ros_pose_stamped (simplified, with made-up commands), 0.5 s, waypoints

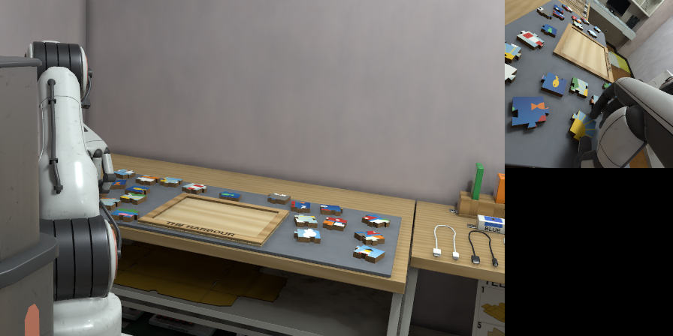R 556 289 17, 0 -2 -100, -30 -95 2, 22, tips 24 37 155, 24 98 157, 9 62 100, -14 57 89, -30 57 80. Base. Camera -592 -445 434, 93 27 -24, 29 -95 8
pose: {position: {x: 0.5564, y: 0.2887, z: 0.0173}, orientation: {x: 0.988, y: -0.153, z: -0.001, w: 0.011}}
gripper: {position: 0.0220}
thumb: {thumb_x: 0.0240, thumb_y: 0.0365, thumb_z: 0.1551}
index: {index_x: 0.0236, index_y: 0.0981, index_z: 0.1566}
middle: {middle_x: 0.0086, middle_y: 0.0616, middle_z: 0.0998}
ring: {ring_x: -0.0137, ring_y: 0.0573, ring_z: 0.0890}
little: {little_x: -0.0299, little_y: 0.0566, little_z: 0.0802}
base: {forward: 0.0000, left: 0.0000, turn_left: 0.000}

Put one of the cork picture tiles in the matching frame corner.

pose: {position: {x: 0.5639, y: 0.2692, z: 0.0491}, orientation: {x: 1.000, y: -0.015, z: 0.001, w: 0.011}}
gripper: {position: 0.0069}
thumb: {thumb_x: 0.0249, thumb_y: 0.0511, thumb_z: 0.1502}
index: {index_x: 0.0256, index_y: 0.0842, index_z: 0.1517}
middle: {middle_x: 0.0093, middle_y: 0.0617, middle_z: 0.0917}
ring: {ring_x: -0.0146, ring_y: 0.0588, ring_z: 0.0812}
little: {little_x: -0.0299, little_y: 0.0586, little_z: 0.0741}
